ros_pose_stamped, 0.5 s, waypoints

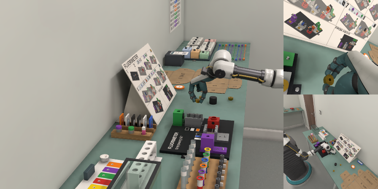R 506 -530 59, 0 0 -100, 79 -61 0, 17, tips 16 31 123, 24 63 125, 6 63 125, -10 42 56, -22 42 51. Base. Camera 577 1108 670, 10 -94 -34, -99 -10 -3
pose: {position: {x: 0.5058, y: -0.5297, z: 0.0586}, orientation: {x: -0.897, y: -0.443, z: 0.000, w: 0.000}}
gripper: {position: 0.0170}
thumb: {thumb_x: 0.0156, thumb_y: 0.0311, thumb_z: 0.1234}
index: {index_x: 0.0238, index_y: 0.0627, index_z: 0.1247}
middle: {middle_x: 0.0058, middle_y: 0.0634, middle_z: 0.1250}
ring: {ring_x: -0.0105, ring_y: 0.0423, ring_z: 0.0560}
little: {little_x: -0.0219, little_y: 0.0419, little_z: 0.0510}
base: {forward: 0.0000, left: 0.0000, turn_left: 0.000}

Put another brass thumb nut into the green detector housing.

pose: {position: {x: 0.5724, y: -0.4591, z: 0.0558}, orientation: {x: -0.791, y: -0.612, z: 0.000, w: -0.002}}
gripper: {position: 0.0022}
thumb: {thumb_x: 0.0160, thumb_y: 0.0441, thumb_z: 0.1191}
index: {index_x: 0.0226, index_y: 0.0554, index_z: 0.1225}
middle: {middle_x: 0.0062, middle_y: 0.0573, middle_z: 0.1224}
ring: {ring_x: -0.0102, ring_y: 0.0422, ring_z: 0.0560}
little: {little_x: -0.0213, little_y: 0.0411, little_z: 0.0513}
base: {forward: -0.0001, left: 0.0000, turn_left: 0.000}
